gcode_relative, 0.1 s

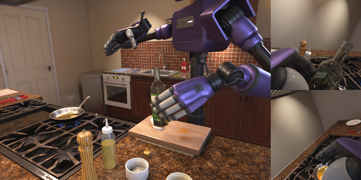R 623 42 468, 26 77 -58, 94 -35 -4, 168, tips 26 -19 216, 37 182 218, 7 183 219, -22 184 213, -49 181 180. L 503 514 204, 48 -64 -60, -82 -58 -3, 55, tips 26 -42 218, 37 -122 220, 7 -123 220, -22 -118 213, -48 -119 191. Camera 794 1336 504, -20 -95 -25, -98 21 -3

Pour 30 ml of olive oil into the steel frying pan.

T2 G91 G1 X20.4 Y-10.5 Z-0.8 A1.9 B0.6 C0.2 S40.1
